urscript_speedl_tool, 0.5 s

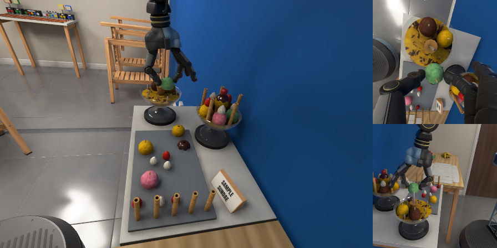R -43 247 615, 16 99 6, 92 -17 35, 41, tips 0 -34 175, 30 95 176, 0 30 178, -30 98 175. Camera 462, 7 59 81, 99 -12 0

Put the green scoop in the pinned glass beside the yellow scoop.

speedl(in_tool([0.043, 0.037, 0.022, 0.00, 0.00, -0.02]), a=5)
rq_move(212)
set_thumb([0.000, 0.000, 0.000])
set_index([0.000, 0.000, 0.000])
set_middle([0.000, 0.000, 0.000])
set_ring([0.000, -0.004, 0.002])
